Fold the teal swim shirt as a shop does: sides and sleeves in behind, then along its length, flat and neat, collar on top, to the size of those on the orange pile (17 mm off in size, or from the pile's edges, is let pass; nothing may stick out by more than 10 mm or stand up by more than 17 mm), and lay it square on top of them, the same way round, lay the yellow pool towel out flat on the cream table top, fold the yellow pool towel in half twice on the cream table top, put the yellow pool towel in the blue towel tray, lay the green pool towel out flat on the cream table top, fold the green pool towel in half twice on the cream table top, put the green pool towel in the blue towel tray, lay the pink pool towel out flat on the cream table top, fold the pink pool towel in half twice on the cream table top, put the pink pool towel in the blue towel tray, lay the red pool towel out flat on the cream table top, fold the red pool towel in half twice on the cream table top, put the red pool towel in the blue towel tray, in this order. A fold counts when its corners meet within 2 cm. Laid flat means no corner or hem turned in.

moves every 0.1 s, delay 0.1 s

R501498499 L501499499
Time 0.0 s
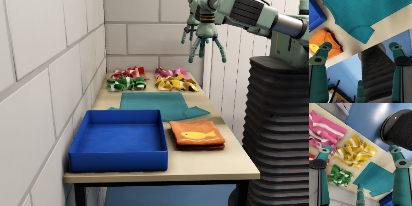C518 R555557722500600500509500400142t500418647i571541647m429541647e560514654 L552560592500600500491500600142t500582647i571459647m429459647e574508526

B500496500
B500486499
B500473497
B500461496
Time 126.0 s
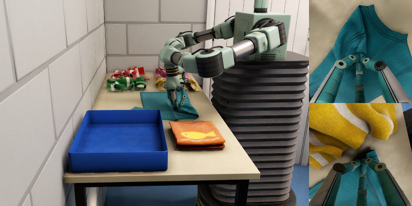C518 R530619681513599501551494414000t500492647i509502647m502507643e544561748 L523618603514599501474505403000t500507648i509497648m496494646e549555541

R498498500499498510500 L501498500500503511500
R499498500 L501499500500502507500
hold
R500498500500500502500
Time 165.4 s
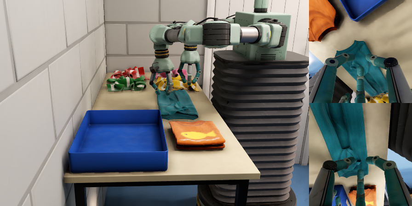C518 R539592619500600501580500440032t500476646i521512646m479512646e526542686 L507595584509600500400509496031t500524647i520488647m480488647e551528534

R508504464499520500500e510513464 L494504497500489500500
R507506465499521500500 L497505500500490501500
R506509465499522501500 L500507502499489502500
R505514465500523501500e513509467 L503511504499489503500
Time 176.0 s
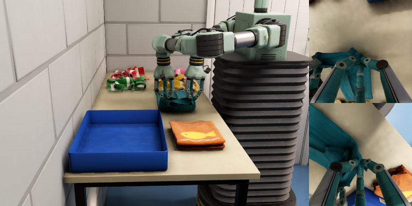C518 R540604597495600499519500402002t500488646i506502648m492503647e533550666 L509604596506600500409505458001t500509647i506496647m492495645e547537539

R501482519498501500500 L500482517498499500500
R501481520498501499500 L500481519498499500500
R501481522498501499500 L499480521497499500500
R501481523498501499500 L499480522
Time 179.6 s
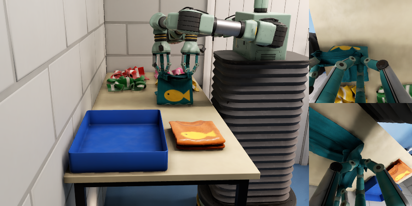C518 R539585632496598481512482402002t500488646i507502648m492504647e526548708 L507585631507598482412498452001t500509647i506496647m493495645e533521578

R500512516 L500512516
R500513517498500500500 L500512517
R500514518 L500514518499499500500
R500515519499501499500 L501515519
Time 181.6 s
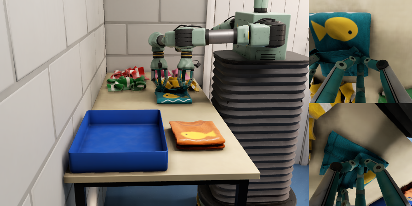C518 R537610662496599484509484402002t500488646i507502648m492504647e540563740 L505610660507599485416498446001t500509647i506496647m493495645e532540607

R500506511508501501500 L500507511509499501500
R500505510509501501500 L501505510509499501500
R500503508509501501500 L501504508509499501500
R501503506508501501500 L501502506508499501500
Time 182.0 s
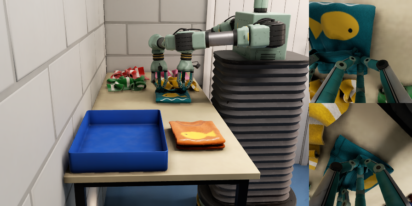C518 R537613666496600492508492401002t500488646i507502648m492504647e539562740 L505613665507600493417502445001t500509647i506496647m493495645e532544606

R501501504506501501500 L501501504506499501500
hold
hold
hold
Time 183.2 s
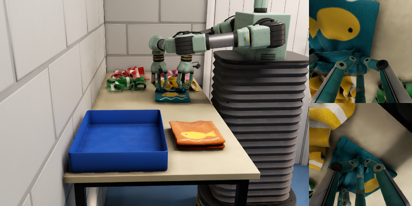C518 R537614668495600499507500400002t500488646i507502648m492504647e538560738 L505614667506600501417505444001t500509647i506496647m493495645e532546603

hold
Rt500527481i464481463m536480465 Lt500470478i466521464m531519470
Rt500510492i483492484m517491485 Lt500489490i484510484m513509488
Rt500489500i509507497m491506498 Lt500512499i510495498m490495500
R501499500t500481501i519513499m481511500 Lt500521500i520489500m481490502
Rt500479503i522515500m478513501 Lt500524502i523487501m478488503
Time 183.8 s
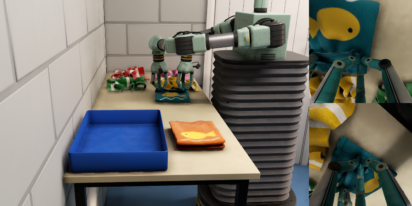C518 R537614668495600499507500400008t500485644i509504645m491505644e538560738 L505614667506600501417505444007t500513645i508495644m490495643e532547603

Rt500487502i517511502m483510502 Lt500515501i517490502m485491503
Rt500496501i507504501m494504501 Lt500504500i507496500m494497501
Rt500501500i501500500 Li501500500
Ri499499500 Lt500498500i499501500m501500500
R502499500 L501498500m501500500
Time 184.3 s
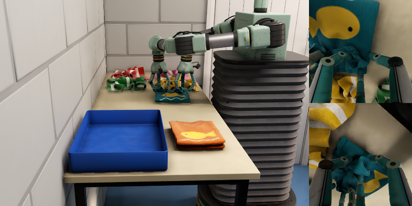C518 R537614668495600499507500400047t500469647i528516646m473516647e538560738 L505614667506600501417505444047t500531646i527484646m473485647e532547603

L501498501
R502499501
R501499502 L501498502
R501498502
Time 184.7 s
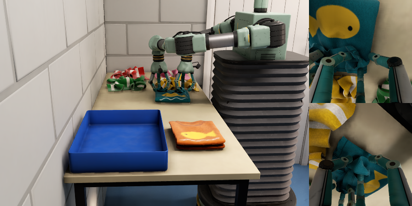C518 R537614669495600499507500400046t500469647i527515646m473516647e538560738 L505614667506600501417505444045t500530646i527485646m473485647e532546604

R501498502 L501498502
hold
R501498502 L501498502
hold
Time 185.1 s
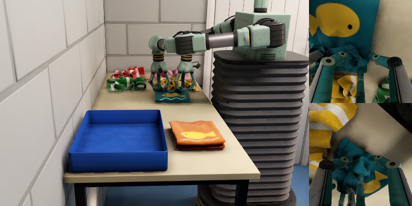C518 R537614669495600499507500400046t500469647i527515646m473516647e538560739 L505614668506600501417505444045t500530646i527485646m473485647e533546605

R501499502 L501499502
R502499501
R502499501 L502499501
hold
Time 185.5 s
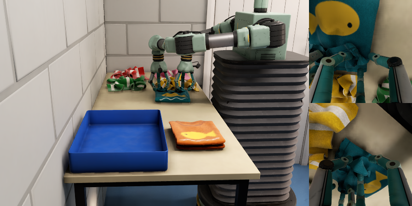C518 R537614670495600499507500400046t500469647i527515646m473516647e539560740 L504614669506600501417505444045t500530646i527485646m473485647e533546606

L502498500
R501498500
hold
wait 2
R501493497502501500500t500504500i497498500m504498500 L502493497502501500500t500496500i497502500m504502500
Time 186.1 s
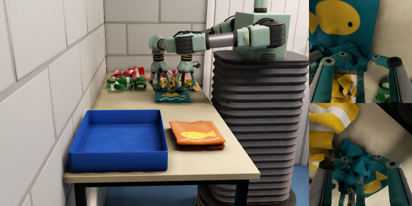C518 R537614671495600499507500400046t500469647i527515646m473516647e539560740 L505614669506600501417505444045t500530646i527485646m473485647e533546606

R500488494505501500500t500505500i496498500m505497500 L503488494505501500500i496502500m504503500
R499485490507501501500t500505500 L503484490507501501500t500495500m505503500
R499484488508501501500t500504500i496498500m504498500 L504484488508501501500t500496500i496502500
R499487487508501501500t500504499i495497499m505497498 L504486487509501501500t500492498i490506497m510506496
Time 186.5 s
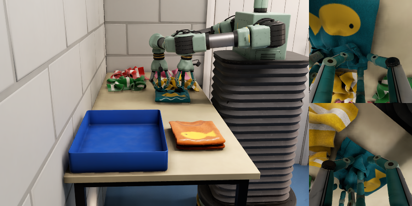C518 R537611669495600504506505400037t500474647i523513646m477513647e536557737 L505611668505600505417507445037t500526646i523487646m478487647e532546602

R500489486509501501500t500512495i486492494m515491493 L504490486509500501500t500499500i498501500m501501500
R499494485509501501500t500501500i499500500m500499500 L504494484509500501500t500493497i491505496m510506496e501512468
R499497481509501501500t500497501 L504497481508500501500t500503501i503498501m496498501e503514466
R499499478509501501500m493504503 L505499477508500500500m497498501
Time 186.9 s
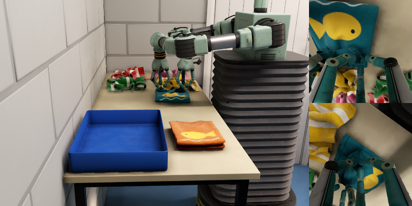C518 R536608665494599514505514401021t500481645i516509644m485508644e531552727 L506608664504599515416512447022t500520645i516490644m484491645e532547592

R500500475508500501500t500497501 L505500474509500501500
R500501474508500501500 L504501473509500501500
R500502475508500501500 L504502474508500501500
R500503479508500501500 L503502479507500500500
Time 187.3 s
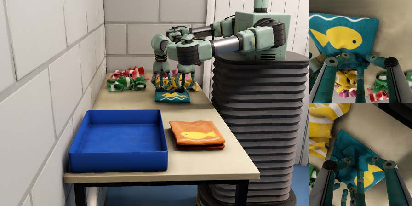C518 R536609658493597523504523403032t500476646i520512646m480511646e528550714 L507609656503597524416516448031t500524646i520488646m480489646e533552579

R499503484507500501500 L503503484507500500500
R499504491506500501500e498494477 L503504491507500500500
R499506495506500501500e498493483 L503507495506499501500
R500508498505500501500e499496486 L502509498505500501500
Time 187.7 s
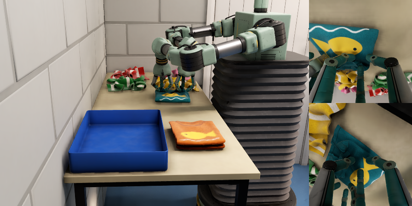C518 R535610653492595531504531405032t500476646i520512646m480511646e526548704 L508610651503595532416520449032t500524646i520488646m480488646e536556570

R500510499505500501500 L501510499505500501500
R500509500 L501510500504500500500
R500508500503500500500 L502508501503500500500
R500506503 L502506503
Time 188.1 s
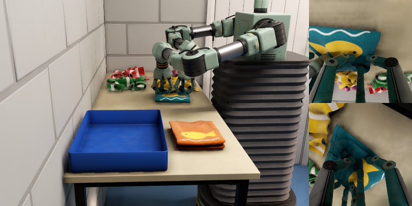C518 R535613653492593535504536407032t500476646i520512646m480511646e526548700 L508613651503593536416522450032t500524646i520488646m480488646e538560567

R501505506 L501504505
R501503510 L501503510
R501502514 L500502514
R501501517 L500501517
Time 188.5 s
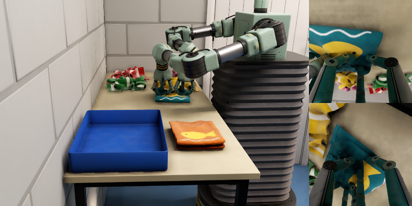C518 R535615655492593537504537407032t500476646i520512646m480511646e526549700 L508615653503593537416523450032t500524646i520488646m480488646e538562568

R501501518 L500500517
R501500517 L500500516
R501500516 L500500516
R501500515 L501500515
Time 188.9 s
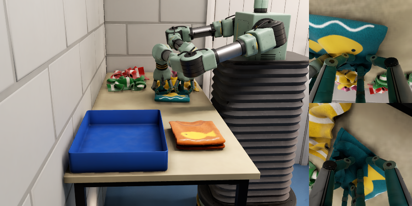C518 R535616660492593536504537407032t500476646i520512646m480512646e526549705 L507616658503593537416522450032t500524646i521488646m480488646e537562573

R501499516 L501499516
R501499516 L501499516
R500499516 L500499516
R501499516 L500499517
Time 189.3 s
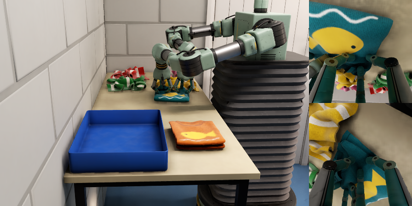C518 R535616665492593536504537407032t500476646i520512646m480512646e527548710 L507616663503593537416522450032t500524646i521488646m480488646e536562577

R501499517 L500499516
R501499517 L500499517
R501499517 L500499516
R501500516 L500499516
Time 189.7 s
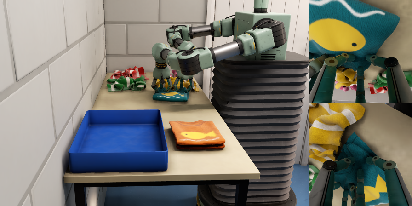C518 R535616670492593536504537407032t500476646i520512646m480512646e527548716 L507616668503593537416522450032t500524646i521488646m480488646e536562582

R501500516 L501499515
R501499515 L501499515
R501499515 L501499515
R501499514 L500499514
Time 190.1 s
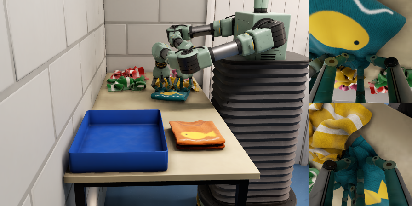C518 R535616675492593536504537407032t500476646i520512646m480512646e528548721 L507616673503593537416522450032t500524646i521488646m480488646e535562587

R501499513 L500499513
R500499512 L500499512
R500499511 L501499511i500500501
R501499510 L501499510
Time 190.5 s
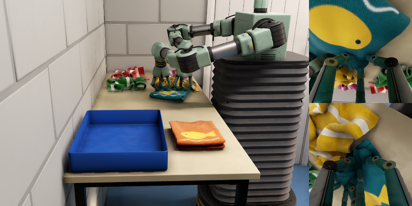C518 R535616680492593536504537407032t500476646i520512646m480512646e530547725 L507616678503593537416522450032t500524646i521488646m480488646e535562591

R501498509 L501498508
R501496507 L501497507
R501494507 L501494507
R501491506 L501491506
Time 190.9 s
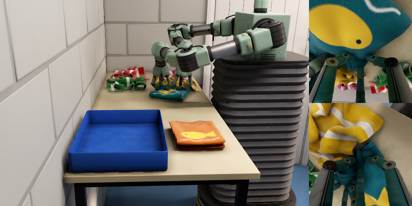C518 R535616683492593536504537407032t500476646i520512646m480512646e531547728 L507616681503593537416522450032t500524646i521488647m480488646e535562595

R502488505 L501488505
R502486504 L501485504
R501485503 L502484503
R501488502 L502487502
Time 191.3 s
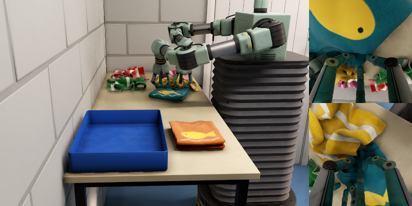C518 R535613685492593536504537407032t500476646i520512646m480512646e531544731 L506613682503593537416522450032t500524646i521488647m480488646e535560596

hold
hold
hold
hold
R502494497499500500500t500491500i508504500m492505500 L501495496499500500500t500508500i508496499m492495500
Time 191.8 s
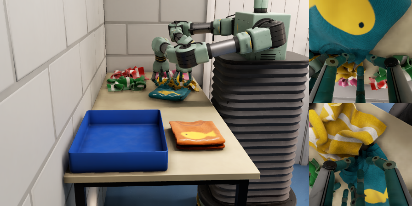C518 R535611685492593536504537407032t500476646i520512646m480512646e531543731 L507610683503593537416522450032t500524646i521488647m480488646e534558597

R503490495497499500500t500483500i515509500m485509500 L501491493498500500500t500517500i515491499m485491500
R504485492495498499500t500482500i516509500m484509500 L501486489496501500500t500518500i516491500m484491500
R505482489494497499500 L501482487494501500500t500512500
R505480485493496498500m493504500 L501479484493502500500i506496500
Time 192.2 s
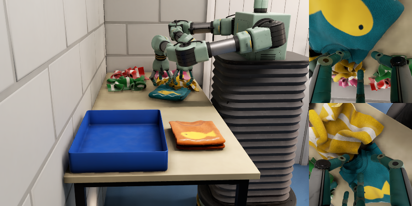C518 R536608684492594533505534406063t500460647i534520646m467519646e531542732 L506608681503594535416521450063t500540647i533481646m466481646e533556596

R505478482493495498500t500499500 L500477481492502500500i504497500
R506477479492494497500m496502500 L500477478491503500500
R506477476492493497500m499501500 L499477475491503500500i501499500
R505479473492492497500m501500500 L498479473491504500500i499500500
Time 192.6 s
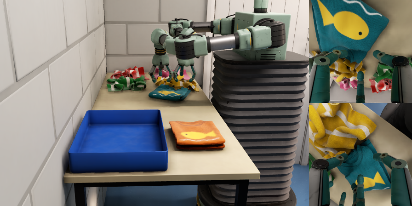C518 R537602678493597525511526404071t500457647i537522646m462522646e531540732 L506602675504596526415517451071t500543647i538478647m463479646e532549595

R504481470492491497500 L497480472492504501500
R503482466493489497500 L497481470492506501500
R502482463493489497500 L496482468492506501500
R502483460493488497500 L495483467492507501500
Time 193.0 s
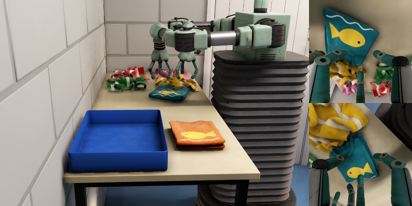C518 R538596668494599516522517404070t500457647i537522646m463522646e530538728 L505596666504598517412512454070t500543647i537478647m463479646e531540592

R501484458493487496500 L495484466492507501500
R500486457493486496500 L494485467493508502500
R500487456494486496500 L493487467493508502500
R499489457494486497500 L493489468494509502500
